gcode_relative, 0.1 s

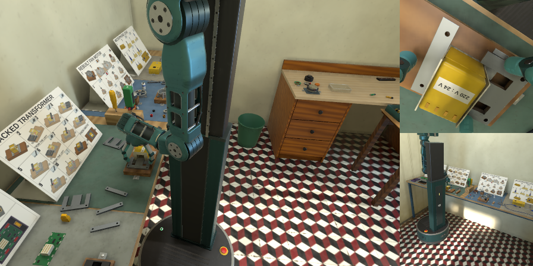R -66 -250 850, -3 -1 -100, 97 24 -3, 105, tips 0 -70 152, 49 28 153, -49 28 153. Base. Camera 578 211 1573, -76 -23 -61, -32 95 4

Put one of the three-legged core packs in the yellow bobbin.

G91 G1 X-9.1 Y-1.7 Z-0.1 A0.0 B0.7 C0.1 S90.3
